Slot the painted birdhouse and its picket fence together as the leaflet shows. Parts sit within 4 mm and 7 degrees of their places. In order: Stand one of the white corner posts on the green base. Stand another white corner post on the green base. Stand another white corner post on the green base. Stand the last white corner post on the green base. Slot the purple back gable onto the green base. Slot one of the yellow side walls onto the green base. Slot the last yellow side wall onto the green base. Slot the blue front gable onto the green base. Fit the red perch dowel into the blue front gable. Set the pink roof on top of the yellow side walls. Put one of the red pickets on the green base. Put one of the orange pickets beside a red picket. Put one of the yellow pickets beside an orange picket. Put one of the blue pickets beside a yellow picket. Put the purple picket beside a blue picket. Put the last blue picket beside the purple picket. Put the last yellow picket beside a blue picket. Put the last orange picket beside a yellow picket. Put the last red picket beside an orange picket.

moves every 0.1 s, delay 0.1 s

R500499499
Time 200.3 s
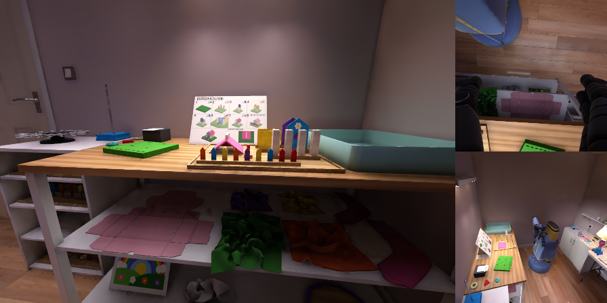C513 R407484293500600499401500511152t500408677i515590678m485590678e517438271 E506513

B500502500
B501508501
B503516501
B505524502
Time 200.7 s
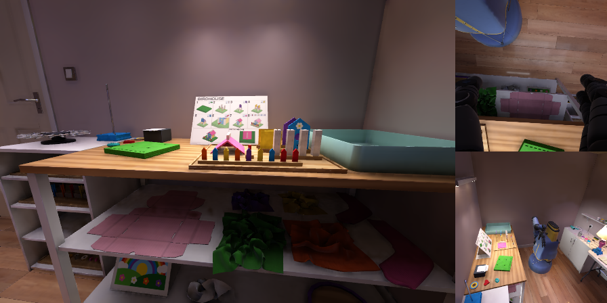C513 R407484293499600499401499511152t500408677i515590678m485590678e518438271 E506513

B506532503
B507539503
B508546504
B509551504
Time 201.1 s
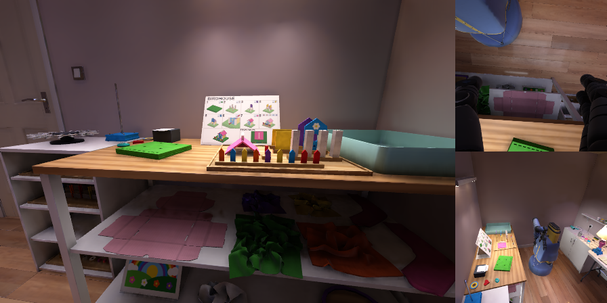C513 R407484294499600499401500511152t500408677i515590678m485590678e520438270 E506513

B510556505
B510561505
B511565506
B512568506
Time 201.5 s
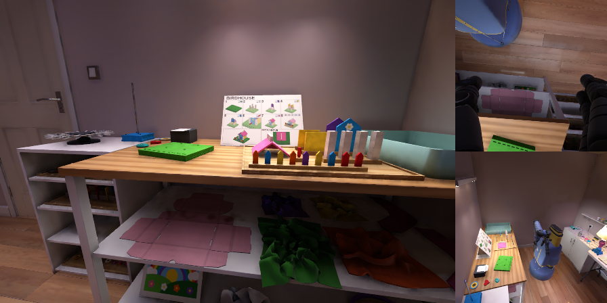C513 R407484294499600499401500511152t500408677i515590678m485590678e521438270 E506513

B512569506
B512570506
B512571506
B512568505
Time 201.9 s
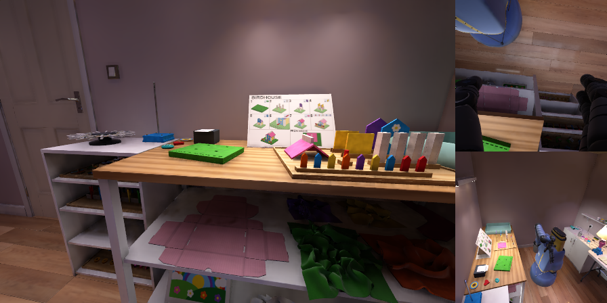C513 R407484293500600499401500511152t500408677i515590678m485590678e521438270 E506513

B512567505
B511564506
B510559505
B510554504
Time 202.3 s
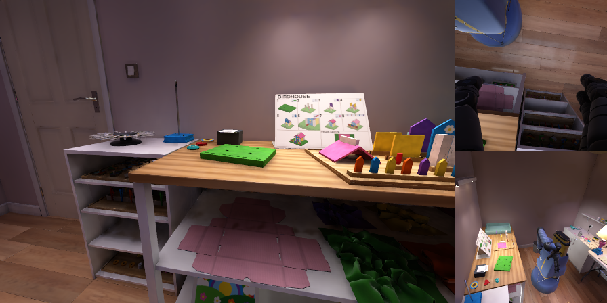C513 R407485293500600499401500511152t500408677i515590678m485590678e521438270 E506513

B509549504
B508543504
B506537503
B505529503
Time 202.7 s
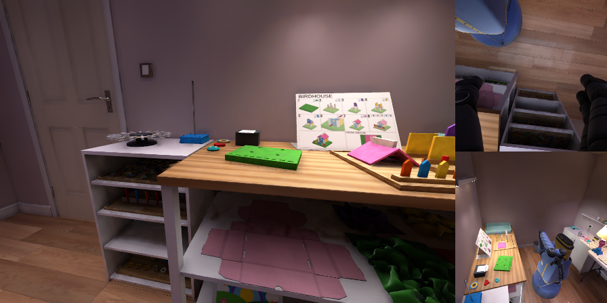C513 R407485293500600499401500511152t500408677i515590678m485590678e520438270 E506513

B504521502
B502513501
B501506500
hold
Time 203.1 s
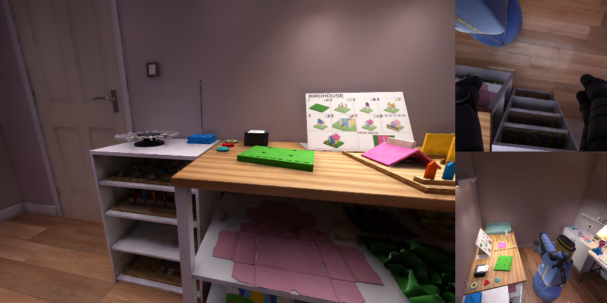C513 R407484293500600499401500511152t500408677i515590678m485590678e518438271 E506513

hold
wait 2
R500498499
R500496499e500497501
R500493499e500494501
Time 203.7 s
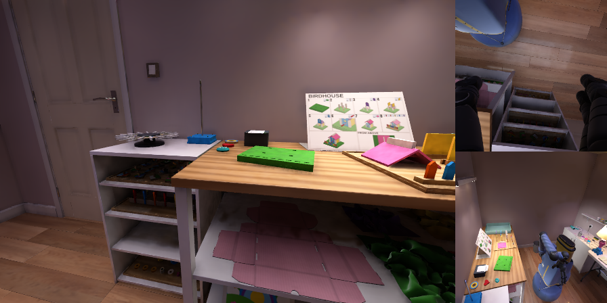C513 R407484293500600499401500511152t500408677i515590678m485590678e517438271 E506513

R500490499e500490500
R500487499e500487501
R500483499e500484501
R500480499e500481501
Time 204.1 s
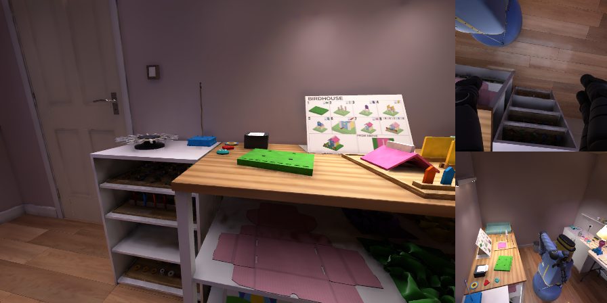C513 R407484293500600499401500511152t500408677i515590678m485590678e517438271 E506513

R500478499e500480501
R500475499e501480503
R500473499e502480504
R500475499e501480503
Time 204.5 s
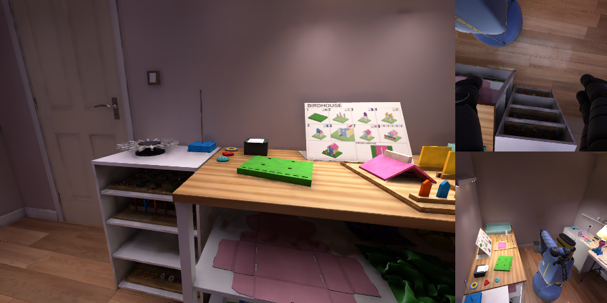C513 R407483294500600499401500511152t500408677i515590678m485590678e518439272 E506513

R500478498e500479501
R500478498e500479500
R500478499e500480501
R500478499e500480501
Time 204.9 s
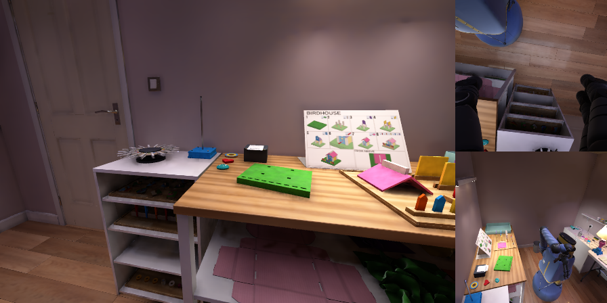C513 R407483293500600499401500511152t500408677i515590678m485590678e518439272 E506513

R500480499e500480500
R500481499e499480500
R500479499e500480501
R500479499e500480501
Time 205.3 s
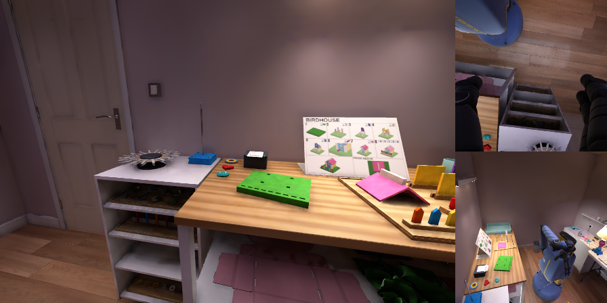C513 R407483293500600499401500511152t500408677i515590678m485590678e518439272 E506513

R500478499e500480502
R500478499e500479501
R500478499e500479501
R500478498e500479501
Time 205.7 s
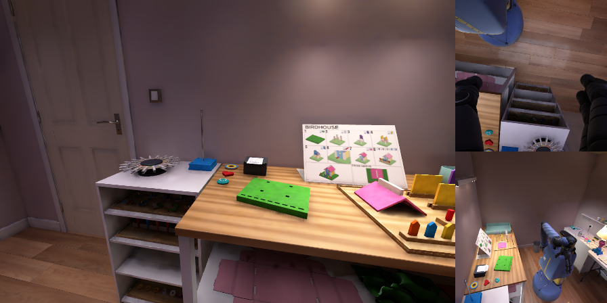C513 R407483294500600499401500511152t500408677i515590678m485590678e518439272 E506513

R500479498e500479500
R500478499e500480501
R500478499e500480502
R500479499e500480501
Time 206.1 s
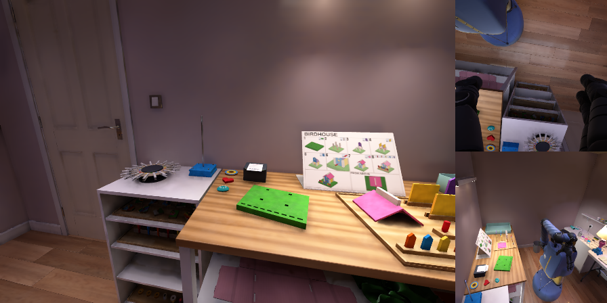C513 R407483293500600499401500511152t500408677i515590678m485590678e518439272 E506513

R500480499e500480500
R500480499e500480501
R500478499e500480502
R500478499e500480501
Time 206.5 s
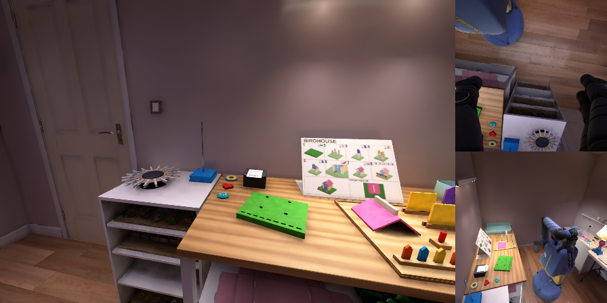C513 R407483294500600499401500511152t500408677i515590678m485590678e518439272 E506513

R500479498e500480500
R500479498e500480501
R500478499e500480502
R500479499e500480501
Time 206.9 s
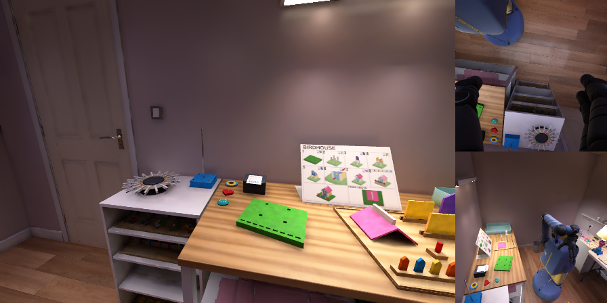C513 R407483293500600499401500511152t500408677i515590678m485590678e518439272 E506513

R500480499e500480501
R500478498e500480501
R500478499e500480501
R500479499e500480501
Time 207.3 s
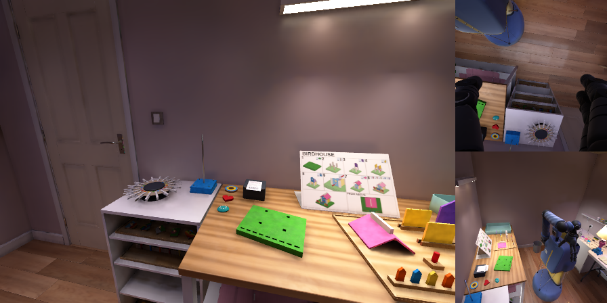C513 R407483293500600499401500511152t500408677i515590678m485590678e518439272 E506513

R500480499e500480501
R500479498e500480501
R500479498e500480501
R500479499e500480501
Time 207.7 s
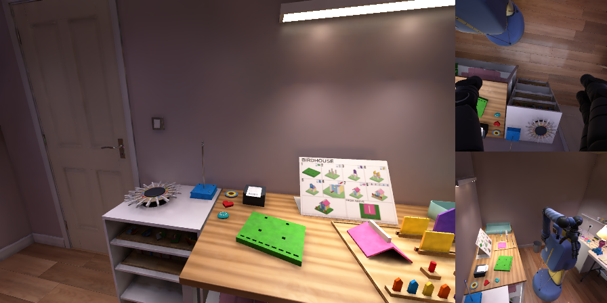C513 R407483293500600499401500511152t500408677i515590678m485590678e518439272 E506513

R500479499e500480501
R500480498e500480501
R500482498e499480499
R500485499e498480497
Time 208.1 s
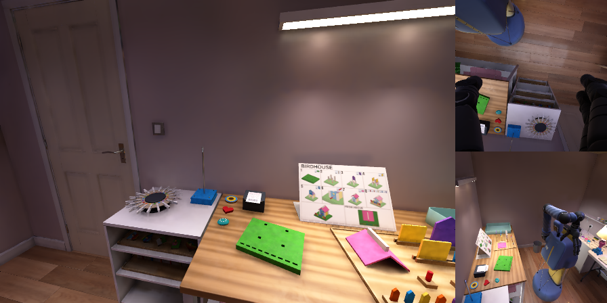C513 R407483293500600499401500511152t500408677i515590678m485590678e518439272 E506513

R500489499e498486499
R500493499e499493501
R500496499e500498502
hold
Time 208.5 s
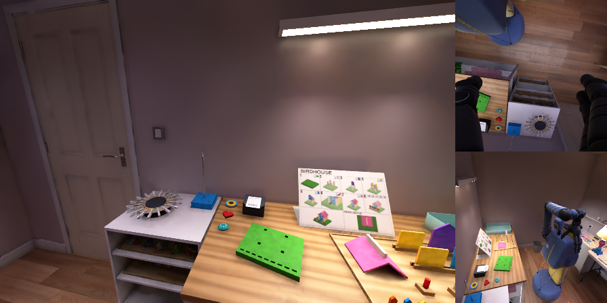C513 R407485293500600499401500511152t500408677i515590678m485590678e517438271 E506513

hold
hold
R500498499
R500496499e500497502
R500492499e500493501
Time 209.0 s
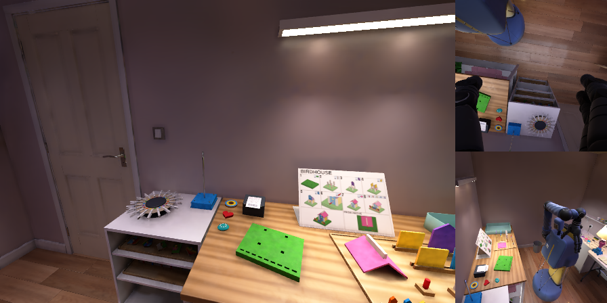C513 R407484293500600499401500511152t500408677i515590678m485590678e517438271 E506513

R500489498e500490501
R500486498e500487501
R500482499e500484501
R500479499e500481502
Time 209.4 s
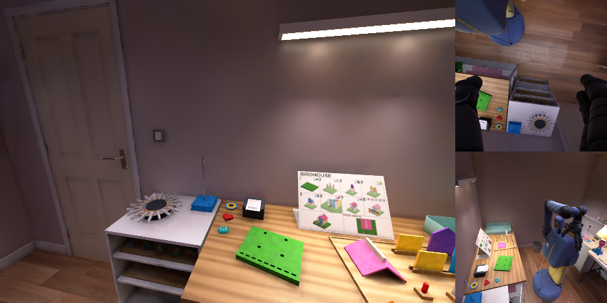C513 R407484293500600499401500511152t500408677i515590678m485590678e517439271 E506513

R500477498e501480503
R500475498e502480504
R500473498e502481504
R500476499e501481503
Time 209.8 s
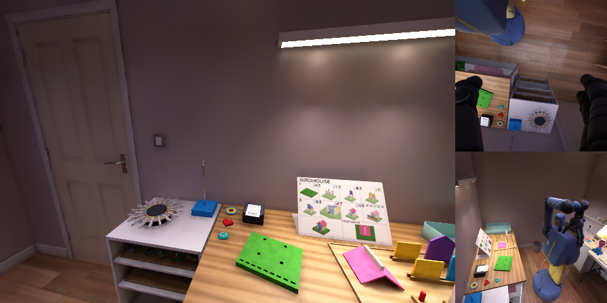C513 R407483293500600499401500511152t500408677i515590678m485590678e518440272 E506513

R500479499e500480501
R500479498e500480501
R500479498e500480501
R500479498e500480501
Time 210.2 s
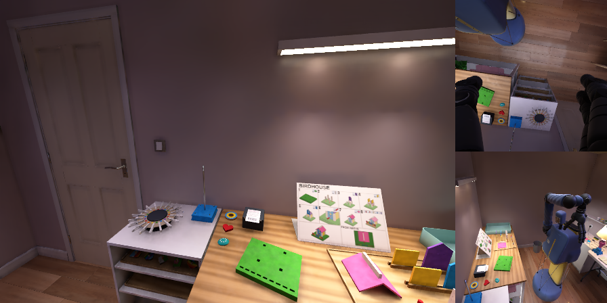C513 R407482293500600499401500511152t500408677i515590678m485590678e518440272 E506513

R500478499e500480501
R500479499e500480501
R500479498e500480501
R500479498e500480501
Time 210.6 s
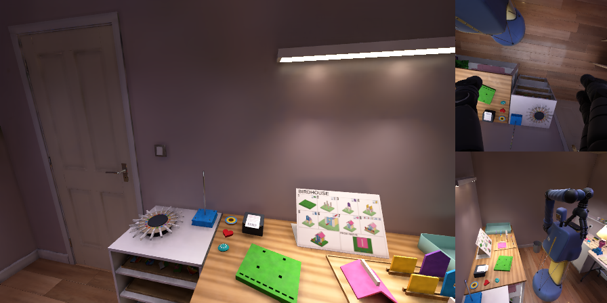C513 R407483293500600499401500511152t500408677i515590678m485590678e518440272 E506513

R500480498e500480501
R500478499e500480502
R500478499e500480502
R500479498e500480501
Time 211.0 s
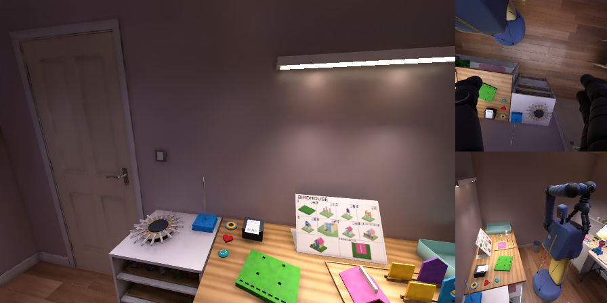C513 R407482293500600499401500511152t500408677i515590678m485590678e518440272 E506513

R500480498e500480500
R500480498e500481501
R500479498e500481502
R500479499e500480502
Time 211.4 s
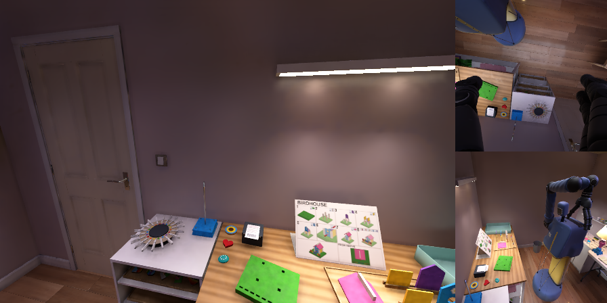C513 R407483293500600499401500511152t500408677i515590678m485590678e518440272 E506513

R500478499e500480502
R500478498e500480502
R500479498e500479501
R500479498e500479501
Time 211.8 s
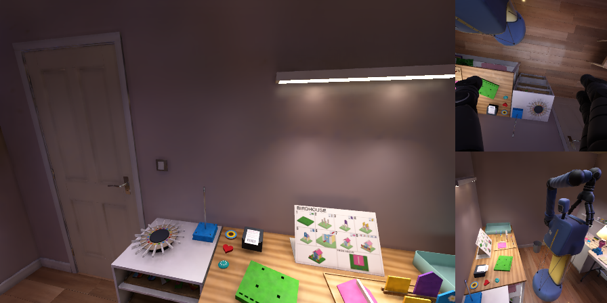C513 R407483293500600499401500511152t500408677i515590678m485590678e518440272 E506513

R500477498e501479502
R500478499e500480501
R500478499e500480501
R500480498e500480501
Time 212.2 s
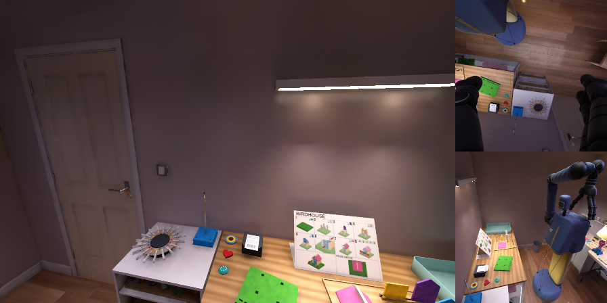C513 R407483293500600499401500511152t500408677i515590678m485590678e518440272 E506513

R500480498e500480501
R500479498e500480501
R500478498e501480502
R500478498e500480502
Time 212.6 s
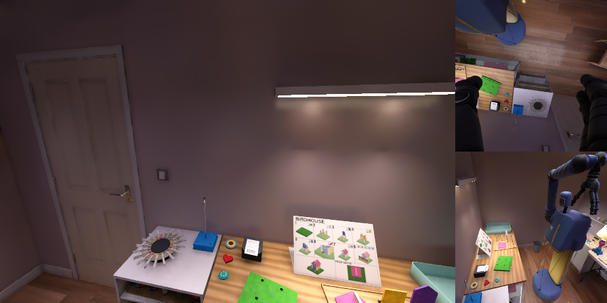C513 R407483293500600499401500511152t500408677i515590678m485590678e518440272 E506513

R500479499e500480501
R500479499e500480501
R500479498e500480502
R500478498e500480502
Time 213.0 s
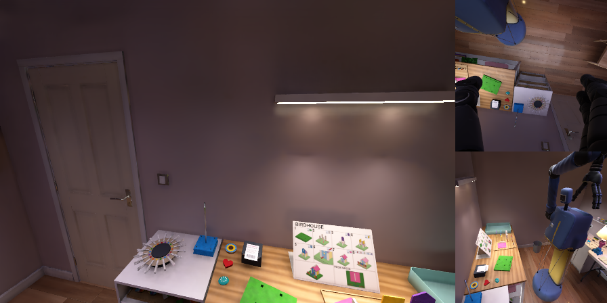C513 R407483293500600499401500511152t500408677i515590678m485590678e518440272 E506513

R500478498e500480501
R500479498e500480501
R500482498e499480500
R500486498e497480498
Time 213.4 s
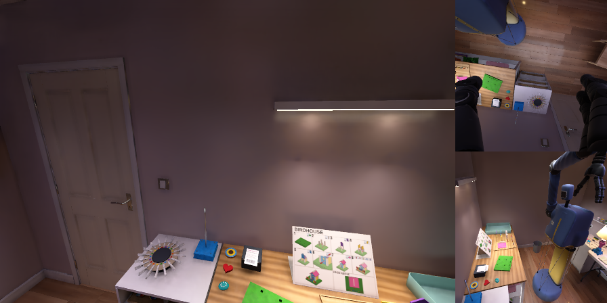C513 R407483293500600499401500511152t500408677i515590678m485590678e518440272 E506513

R500489498e498485499
R500492498e500492501
R500495499e501498502
Re501500503
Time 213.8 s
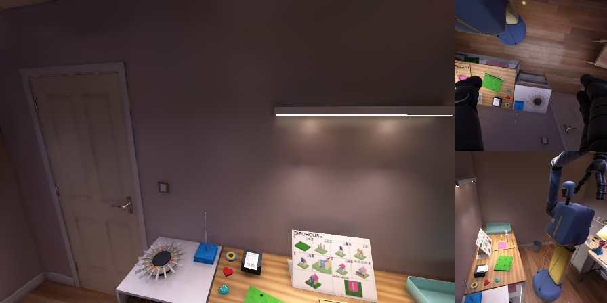C513 R407485293500600499401500511152t500408677i515590678m485590678e517438270 E506513

hold
R500499498
hold
hold
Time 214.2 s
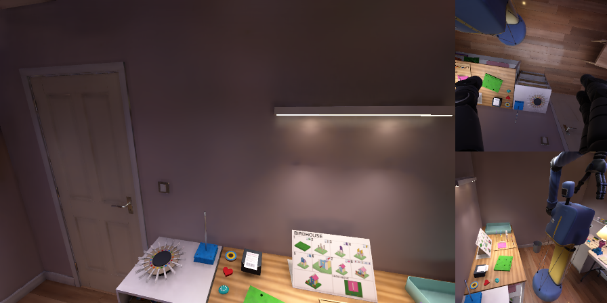C513 R407484293500600499401500511152t500408677i515590678m485590678e517438270 E506513

hold
R501499499499502500500
R502500499498504500500
R503500499497506500500
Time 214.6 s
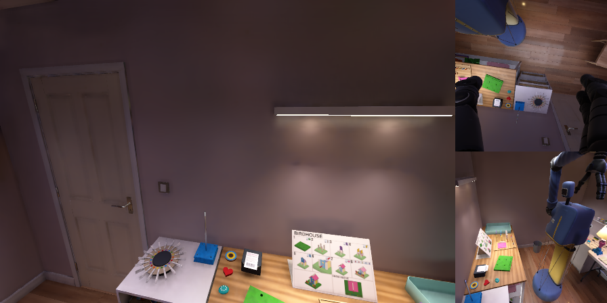C513 R407484293500600498401500513152t500408677i515590678m485590678e518438271 E506513

R503500498496509500500
R504501498495513500500
R504501499493515500500
R504502500492518500500
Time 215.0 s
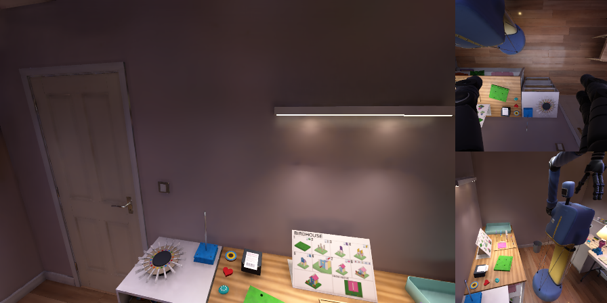C513 R409485293499600492404502528152t500408677i515590678m485590678e520438273 E506513

R504503501491521500500
R505503502490523500500
R505503503489525499500
R504503505488528498500
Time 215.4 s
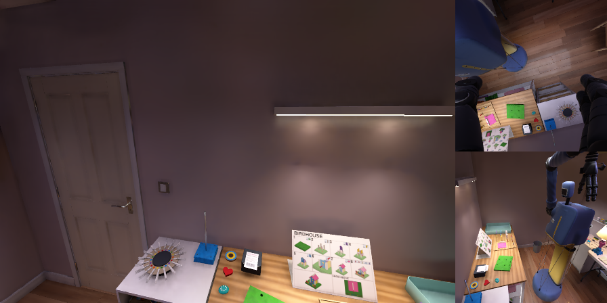C513 R410487294495597478418509557152t500408677i515590678m485590678e527439278 E506513

R503504508487530498500
R502506511486532497500
R502508514486534496500
R501510517485536495500
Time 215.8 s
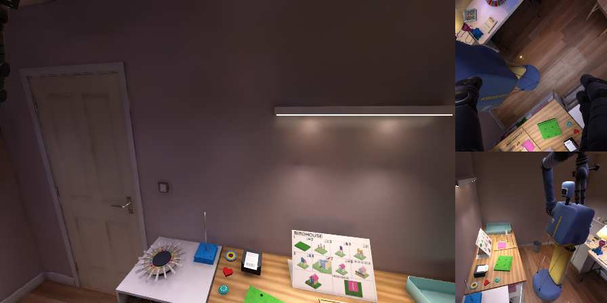C513 R411489298486592463453527584152t500408677i515590678m485590678e536441285 E506513

R502511521484537494500
R503514525484538493500e533509520
R504517529483540492500
R506521533483541491500
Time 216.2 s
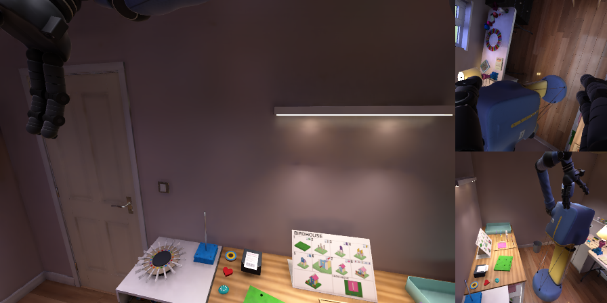C513 R412495309471583453508551586152t500408677i515590678m485590678e548444294 E506513

R508525536483541490500
R510530539483542489500e534512518
R513535541483542488500e535514519
R518539543483542487500e534516517
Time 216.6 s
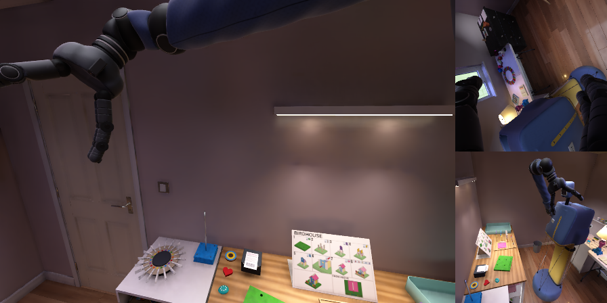C513 R416507325455576454561564547152t500408677i515590678m485590678e562449302 E506513

R523544544483542486500e533517516
R527548543484541486500e533517515
R532552541485541485500e532518514
R537555539485540484500e531519513
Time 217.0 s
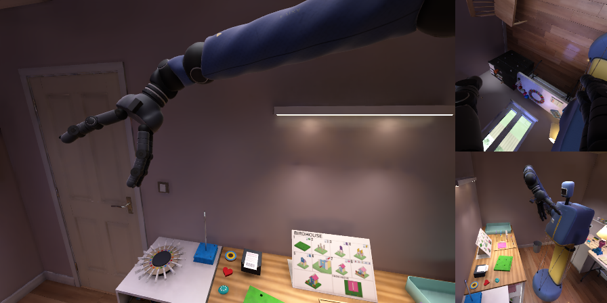C513 R427528345444575465583553482152t500408677i515590678m485590678e577457310 E506513

R542557536486539484500e530519512
R546559532487538484500e529519511
R550559528489537484500e528519509
R554558523490536484500e527520508
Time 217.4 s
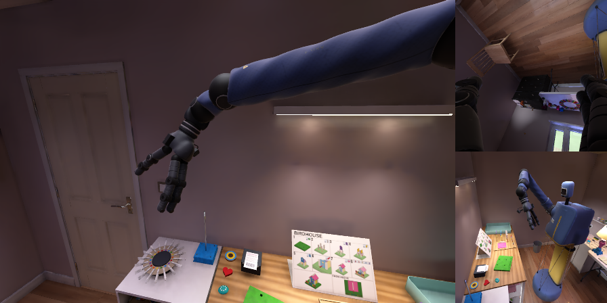C513 R446553361446581479565525428152t500408677i515590678m485590678e591467316 E506513

R556556518491534484500e525519508
R557554513492532484500e522519508
R557551510493530484500e520518507
R557547506494528484500e519518505
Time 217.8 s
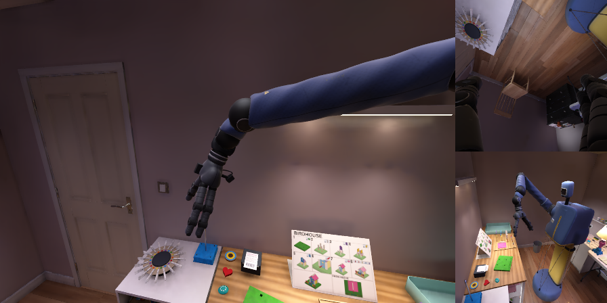C513 R472579369457590491523502403152t500408677i515590678m485590678e604476319 E506513

R556543502495525485500e517517505
R555540499496523485500e516517504
R551534497497521486500e515516504
R547530495498520487500e513515504
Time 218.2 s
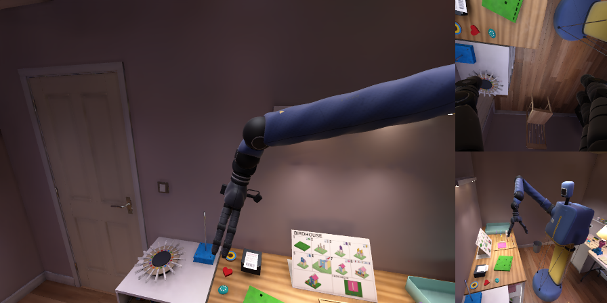C513 R497598371474597497485493401152t500408677i515590678m485590678e613484321 E506513

R544526494499517488500e512513503
R539522494499514489500e510512503
R534518494499513490500e508511503
R528514494500511491500e507509502
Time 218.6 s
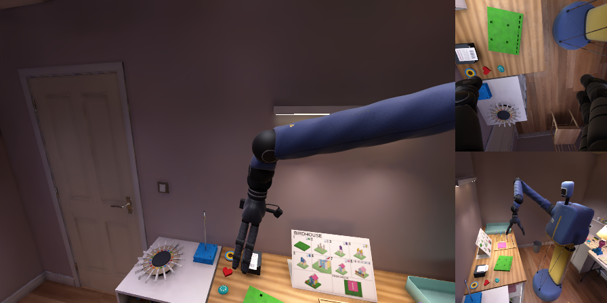C513 R517609369489599499460495409152t500408677i515590678m485590678e620491322 E506513

R523511494500508493500e506508502
R518508495500506494500e505506501
R513505496500505496500e503505501
R507502497500503497500e502504501
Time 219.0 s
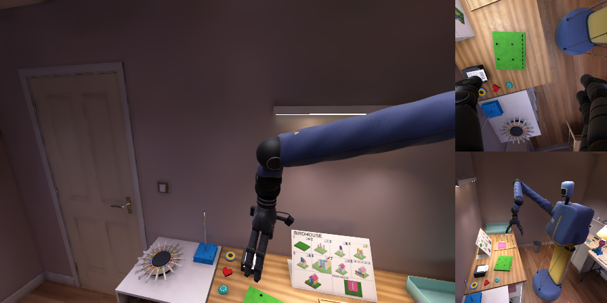C513 R528614367498600500448499414152t500408677i515590678m485590678e623494322 E506513

hold
hold
R498499499
hold
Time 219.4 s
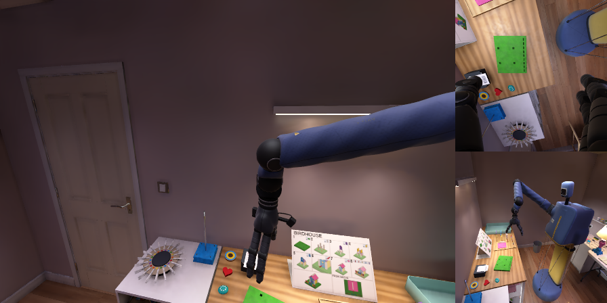C513 R529615367500600500447500415152t500408677i515590678m485590678e623495322 E506513

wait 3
R497498498
R497497497
R498498498
hold
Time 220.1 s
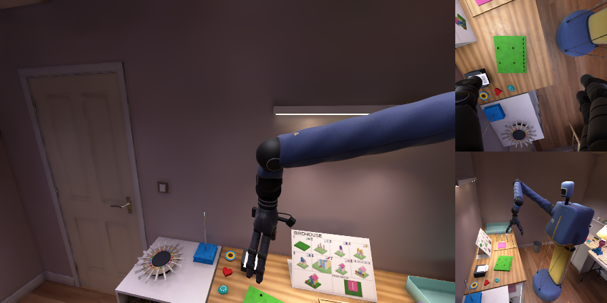C513 R529614366500600500447500415152t500408677i515590678m485590678e623494322 E506513

hold
E499501
E488516
E466545
E441579
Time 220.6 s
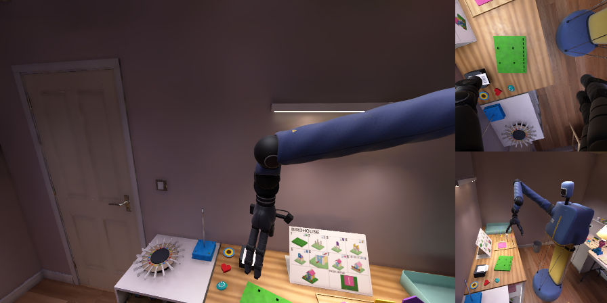C515 R525614367500600500449500414152t500408677i515590678m485590678e621494325 E504515

E422604
E416612
E424601
E447571
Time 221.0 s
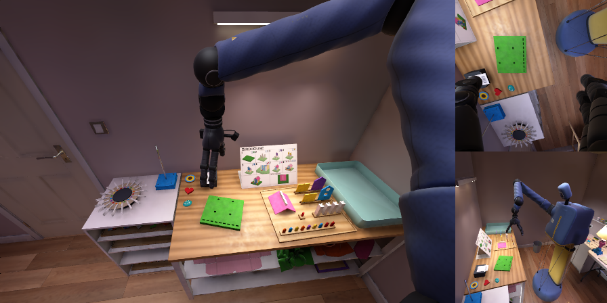C539 R479603371500600500479500402152t500408677i515590678m485590678e583483362 E486539

hold
hold
hold
hold
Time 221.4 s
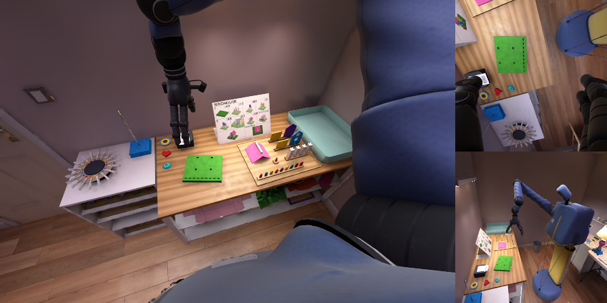C550 R459599370500600500493500400152t500408677i515590678m485590678e563479375 E478550

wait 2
R500499498t500501500i500499500m500499500
R507504501t500509500i500491500m500491500
R517509505t500512500i500488500m500488500
R529516510t500511500i500489500m500489500
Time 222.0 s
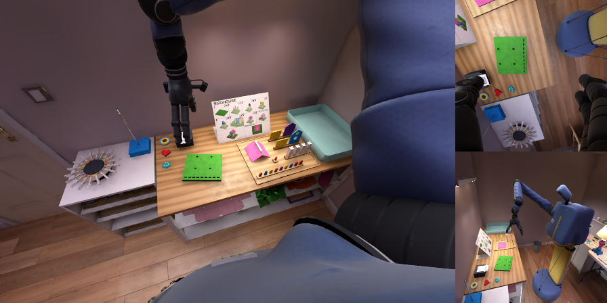C550 R462601371500600500493500400149t500413677i515585679m485585679e565480375 E478550

R538522513t500509499i500490499m500490499e536517503
R545527516t500507500i500489500m500489500e542520502
R549529517t500506500i500489500m500489500e546524501
R550530517t500506500i500488500m500488500e547526499
